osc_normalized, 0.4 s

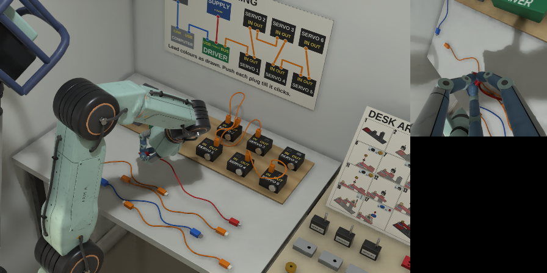R 372 84 85, 1 60 -80, 3 -80 -60, 10, tips 0 -15 147, 12 -3 145, -11 -5 145. Base. Camera -564 -673 1152, 66 40 -64, 56 -83 5

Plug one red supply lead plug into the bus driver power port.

[0.165, 0.045, 0.076, -0.268, -0.045, 0.338, 0.69, 0.000, 0.000, 0.000, 0.000, 0.000, 0.000, 0.000, 0.000, 0.000, 0.000, 0.000, 0.000]
